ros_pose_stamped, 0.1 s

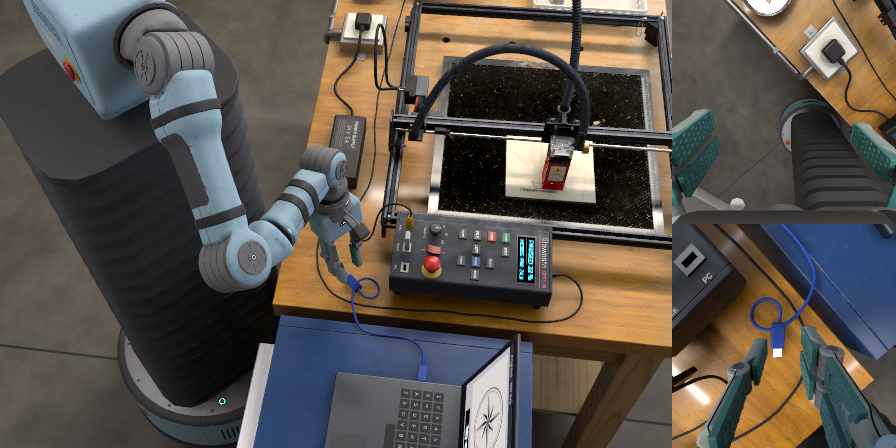R 184 -403 923, -3 -24 -97, -100 -3 3, 33. L 551 212 1127, 0 0 -100, 0 -100 0, 120. Camera -250 -1058 2184, 31 48 -82, 80 -59 -5
right_pose: {position: {x: 0.1842, y: -0.4025, z: 0.9228}, orientation: {x: 0.714, y: -0.689, z: 0.075, w: 0.097}}
right_gripper: {position: 0.0326}
left_pose: {position: {x: 0.5514, y: 0.2115, z: 1.1269}, orientation: {x: -1.000, y: 0.000, z: 0.000, w: 0.000}}
left_gripper: {position: 0.1200}

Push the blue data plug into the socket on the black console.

right_pose: {position: {x: 0.1889, y: -0.3972, z: 0.9057}, orientation: {x: 0.697, y: -0.706, z: 0.087, w: 0.087}}
left_pose: {position: {x: 0.5519, y: 0.2117, z: 1.1267}, orientation: {x: -1.000, y: 0.000, z: 0.000, w: 0.000}}
